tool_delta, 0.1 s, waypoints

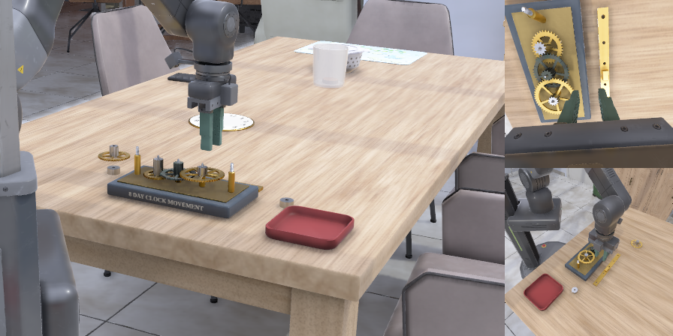R -60 446 1519, 0 100 1, 41 -1 91, 29. Base. Camera 1301, 1 31 95, 100 -4 0

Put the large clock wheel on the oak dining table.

R489455491500500500503 B500500500
